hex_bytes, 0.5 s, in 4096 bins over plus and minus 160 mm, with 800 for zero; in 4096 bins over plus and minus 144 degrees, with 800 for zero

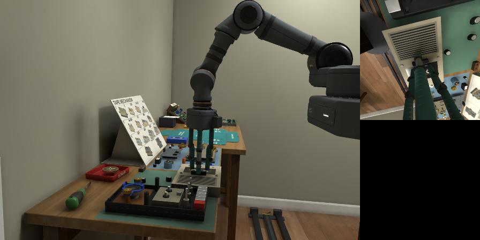R 75 291 985, 0 100 0, -93 0 -36, 45. Base. Camera 350, 0 13 99, 100 -3 0

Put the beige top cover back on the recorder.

8027FF841800800800E7B800800800
